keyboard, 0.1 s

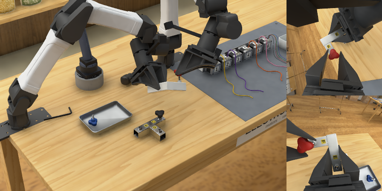R 69 841 1172, 26 45 -85, -82 -36 -44, 25. L 120 811 1207, -41 73 -55, 10 64 76, 34. Camera 986, 1 60 80, 100 -2 0

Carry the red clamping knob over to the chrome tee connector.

R> x10 L> d1 r1 e4 l4 z9
